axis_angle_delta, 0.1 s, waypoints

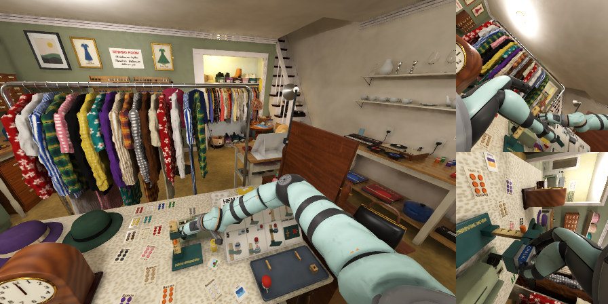R 584 -100 191, 65 -7 -75, 15 99 4, 31, tips 13 15 105, 20 59 105, 5 59 106. L 347 181 266, 21 -96 17, -92 -25 -30, 81, tips 13 10 103, 18 -89 104, 3 -89 105. Base. Camera 88 -39 778, 82 -40 -41, -43 -90 1

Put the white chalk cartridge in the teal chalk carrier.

right position: 0.0 0.0 -0.1; rotation: -0.87 0.49 0.06 0.1; gripper: 3.4; thumb: 0.0 -0.2 0.0; index: 0.0 0.2 0.0; middle: 0.0 0.2 0.0
left position: 0.0 -0.1 0.0; rotation: 0.40 -0.69 -0.60 0.6
base: 0.0 -0.1 0.0
